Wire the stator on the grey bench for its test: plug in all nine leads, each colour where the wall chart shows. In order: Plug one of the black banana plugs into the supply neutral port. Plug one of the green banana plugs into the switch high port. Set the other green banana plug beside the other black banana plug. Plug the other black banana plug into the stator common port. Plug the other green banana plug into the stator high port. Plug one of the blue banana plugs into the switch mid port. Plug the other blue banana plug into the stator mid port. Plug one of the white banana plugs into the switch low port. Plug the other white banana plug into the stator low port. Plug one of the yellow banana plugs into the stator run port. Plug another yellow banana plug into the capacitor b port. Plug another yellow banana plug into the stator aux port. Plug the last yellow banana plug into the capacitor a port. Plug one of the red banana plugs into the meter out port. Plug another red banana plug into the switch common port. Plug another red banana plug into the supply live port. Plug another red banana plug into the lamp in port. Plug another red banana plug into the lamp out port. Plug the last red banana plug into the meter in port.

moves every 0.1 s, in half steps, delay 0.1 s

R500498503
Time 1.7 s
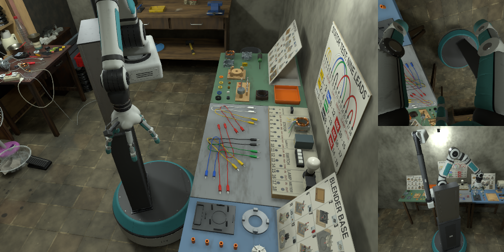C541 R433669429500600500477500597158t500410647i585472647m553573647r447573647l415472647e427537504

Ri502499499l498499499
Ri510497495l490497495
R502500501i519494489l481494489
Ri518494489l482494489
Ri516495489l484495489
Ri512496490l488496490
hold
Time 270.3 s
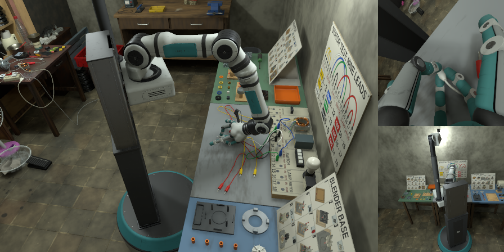C541 R522748512431561539554579471009t500489643i591471644m509508644r490510645l405469643e522617497

Rt500514491m490490492r511488491
R498492503500500500500t500517488m488487489r513486488l501501501
R502476507t500518487m487487488r513485487l503501501
R511456511498498499500t500516489i499500500m488489490r512487489
R515440517497496500500t500511493m491492493r509490492l502501501
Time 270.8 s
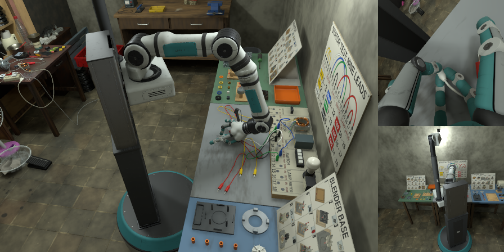C541 R522746512431561539554579471008t500490643i589471645m509508644r490510645l407470644e522615498

R516436518492498494500l503501501
R516442515484502485500l502501501
R518442516474506475500
R525436517465510467500
R532430517459510461500t500513492i501500500m490491493r510489492
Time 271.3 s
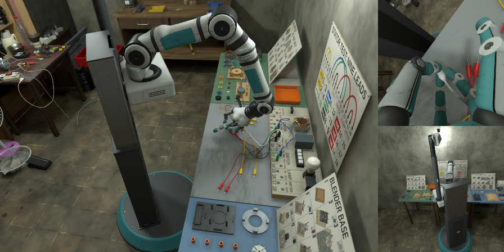C541 R527731516439573531562568461008t500489643i588471645m509508644r490510645l411471645e518595504

R541428519459512455500t500515490m489490491r512487490
R549432518461516452500t500517488m488488489r513486488
R557438514462518451500t500518487m487487488r513484487
R561446509465520450500
R562456508472522451500
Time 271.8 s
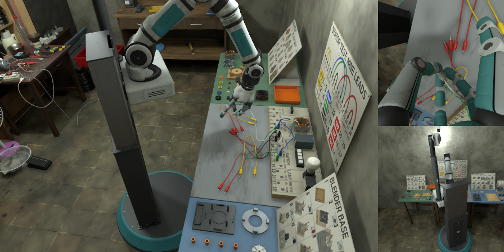C541 R541713520478598503573518434008t500490643i589471645m509507644r491510645l411471645e500566518

R562462508480522454500
R562466505488522460500
R559470503493524464500
R556472503493524467500
R553472503492522468500
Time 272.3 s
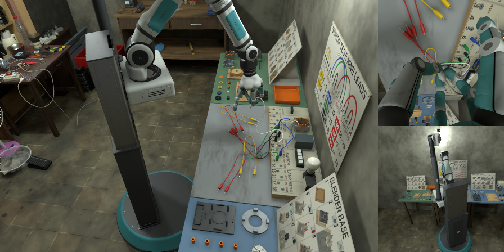C541 R559703522517598486556479420008t500490643i589471645m509507644r490510645l411471645e491558524

R553472503488516473500
R556472503487508477500
R571482507486500482500
R589496509487494485500t500514490i499500500m488491491r512486489
R577532512490494490500t500511492m489493493r510489491l501500500
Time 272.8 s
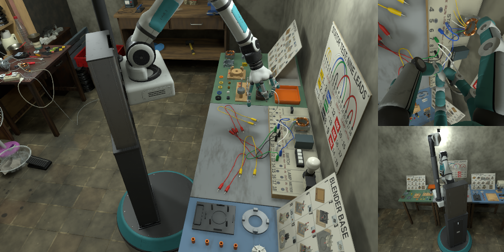C541 R577696523536589474540459418008t500490643i589471645m509507644r490510645l411471645e493559528

R542574515t500514490m488491491r512487489
R513600513500500500500t500516488m487489489r513485487l500499500
R501606511t500517488m486488489r514484487l499500500
R498598509i501500500
R501586508
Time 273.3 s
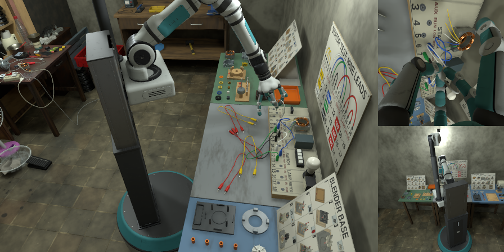C541 R588716527540587471540455420008t500490643i588471645m509507644r490510645l411471645e507577533

R506570505
R510556503
R507534501
Rt500514490i499500500m487491490r512486488
R498500499t500510494m490494494r510489492l501500500
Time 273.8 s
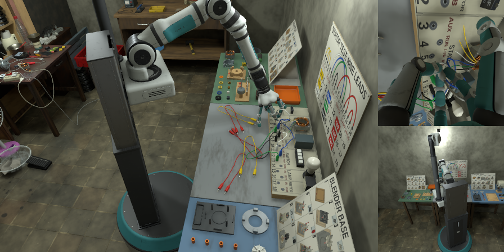C541 R590734529540587471540455421007t500490643i589471645m509507644r490510645l411471645e515591535

hold
Rm490494493
Rt500511493l499500500
hold
R500496497
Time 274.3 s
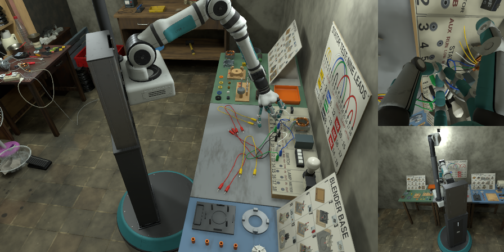C541 R591734529540587471540455421008t500490643i588472645m509507644r490510645l412471645e515591535

hold
hold
hold
R500504500498502509500t500514490i501500500m488492491r512487489
R500508503498502516500t500515490r512486489
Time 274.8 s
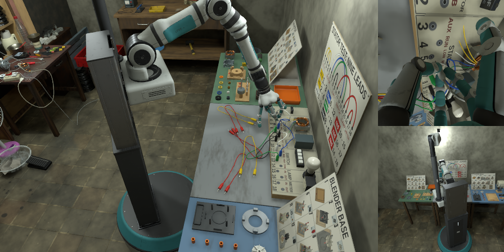C541 R591734529539587471540455421008t500490643i588471645m509507644r490510645l411471646e515591535

R499508504499500514500m487491491
R499504502r512486488
R498504499
R497504498
R497506498
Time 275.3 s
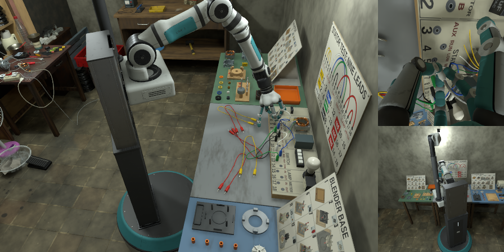C541 R591736529532590470544457421008t500490643i589471645m509507644r490510645l411471646e516594536

R498506499
R498508499
R498508499
R500506497
Rt500517488m486489489r514484486
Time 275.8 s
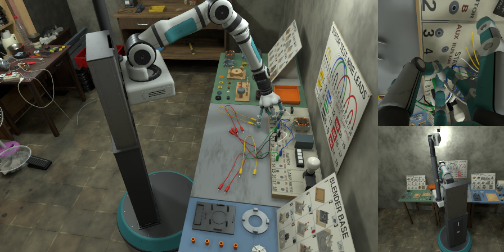C541 R591738530532590470544457421008t500490643i589471645m509507644r490510645l411471646e517596536

Rt500519486m484487487r516482484
Rt500522483m483485484r517480482
Rt500521483
R497504498t500521484
R497508498r517480481
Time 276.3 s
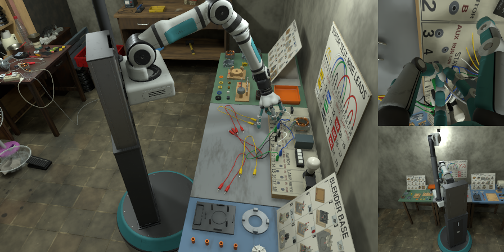C541 R591739530532590470544457421007t500491642i589471645m509507644r490510645l411471646e517596536

R497514498
R497518500
R498514503
R496516505t500518486r517477481
R496520499
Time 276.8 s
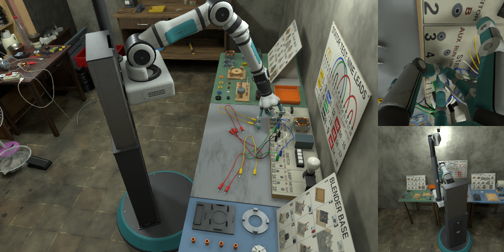C541 R591741530532589469543457421006t500494641i589471645m509507643r491513645l411471646e518598536

R496518495t500514490m481487485r519475478
R495512496t500510493m482491487r521473474
R494514501m485488486
R497516500
R498516499t500509494m483488486
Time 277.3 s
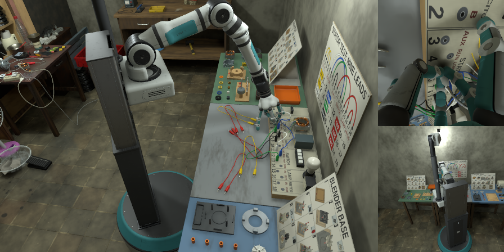C541 R590743530532589469543457421004t500497638i590471645m509503642r489514646l411471646e518600537

R500512497t499509495m485489488
hold
hold
R498506499t500504497i499499500m492494494r512485489
R500500497t500500499i500499500m500499500r500499500
R500500497t500499500i501500500m500501500r499500500
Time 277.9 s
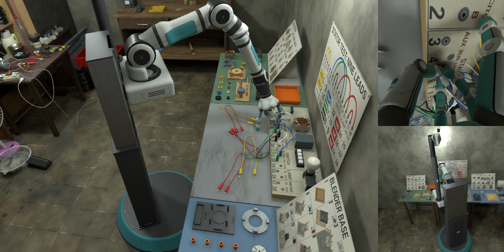C541 R590743530533589470543457421004t500497639i591472645m509503642r489514646l411471646e518600537

R497500498i500501500
R497496498t500499500m500501499r500500499
R500492497t500499500i499500500m500501499r500500499
R500486497t500495500m502503500r499503499
R497478498r499503499
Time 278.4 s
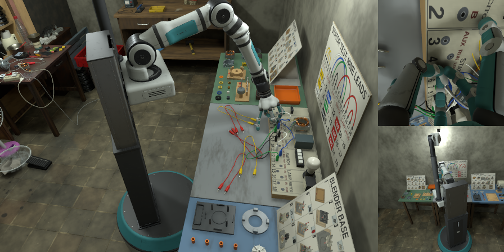C541 R590743530532590470544457421009t500495639i591473645m511504642r487515647l411471646e518599537

R498474496498500506500
R500474497500500513500i502499499m500502500r500501500l498499499
R500476500502500517500t500497502i506497497m500504501l493498496
R500476497502502520500t500493505i512495493m500507503l487496492
R501468496504502528500t500491506i513495492m501508504l483494489
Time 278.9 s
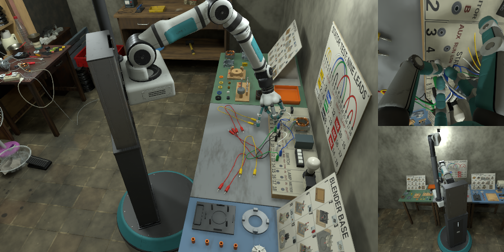C541 R590737530525592470547461421016t500490640i592471644m512508642r486518646l409471645e517595536

R498462496506502538500t500491505i512495491m501507503l485495490
R496456495508504545500t500494503i510496492m501505502r500500501l489496492
R495450491514508551500i508497493l494498494
R490442490519510550500t500498500i506498495
R486436489515508532500t500499500m500501500l497499497
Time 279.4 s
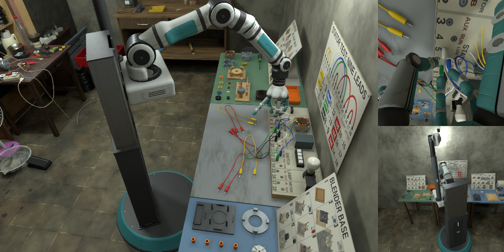C541 R589726529490597476554485417028t500479646i609465632m513517647r486518647l390464632e519599531

R481440485510502513500t500498500m500502500r500501500
R477464474509488505500t500496501m502504500r498503500l496499496
R471492459509470502500m502503500l496499496
R465508445510456503500t500497500
R458508437512446504500
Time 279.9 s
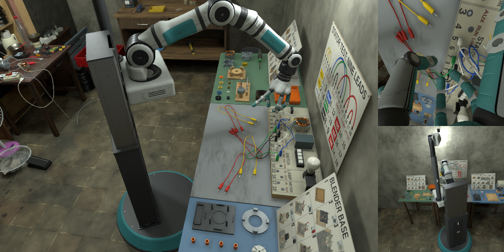C541 R583716524477596486561503421034t500475647i613464629m515520647r485520647l390464632e517592525

R454508432513442503500
R454508432513442503500
R453510430512442504500
R453508430512440504500
R454508432510440503500
